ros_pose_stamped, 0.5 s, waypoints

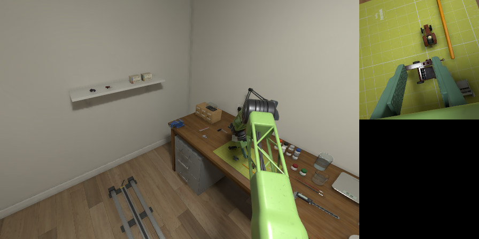R 969 -116 44, -39 -43 -82, -75 66 1, 43. Base. Camera 27 214 906, 83 18 -53, 21 -98 0
pose: {position: {x: 0.9691, y: -0.1159, z: 0.0445}, orientation: {x: 0.392, y: -0.869, z: 0.121, w: 0.276}}
gripper: {position: 0.0432}
base: {forward: 0.0000, left: 0.0000, turn_left: 0.000}

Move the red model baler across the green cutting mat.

pose: {position: {x: 1.0298, y: -0.1083, z: 0.0283}, orientation: {x: 0.392, y: -0.869, z: 0.123, w: 0.275}}
gripper: {position: 0.0334}
base: {forward: -0.0004, left: -0.0003, turn_left: 0.000}
